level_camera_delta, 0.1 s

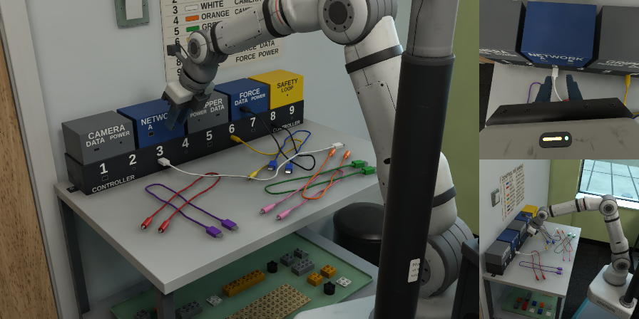R -158 433 1172, -40 85 34, 65 0 76, 28. Camera 574, -1 42 91, 100 2 0

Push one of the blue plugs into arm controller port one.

R525485497498481498500
